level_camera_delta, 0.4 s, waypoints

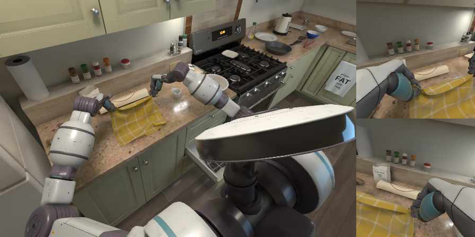R -123 723 942, -35 93 -16, -57 -8 82, 0, tips 19 49 154, 30 62 155, 6 62 155. L -339 719 780, 35 88 33, 56 8 -82, 0, tips 23 -55 152, 32 -68 156, 6 -58 154. Base. Camera 1796, 3 71 71, 100 -4 0

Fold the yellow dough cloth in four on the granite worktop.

R507462491500500500501t507537483i498475488m501488493 L507463490t503468484i496527488m501510495 B500500500
